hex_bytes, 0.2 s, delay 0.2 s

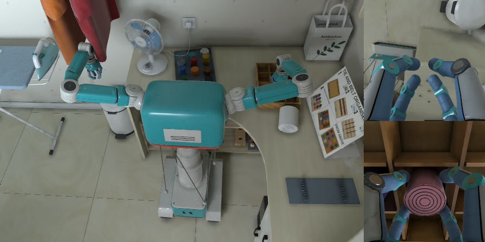R 479 1555 1345, 1 100 1, -76 1 -65, 55, tips 0 -34 123, 34 0 123, 0 35 123, -34 0 123. L -607 1422 1375, -1 100 -1, -73 0 68, 20, tips 0 17 123, 17 0 123, 0 -17 123, -17 0 123. Base. Camera 1621, -6 81 58, 100 7 0

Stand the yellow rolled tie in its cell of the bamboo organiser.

7FE8097EA800800800865800800800800800800800800800800800800800800800800800800D7F800800800800800800800800800800800800800800800
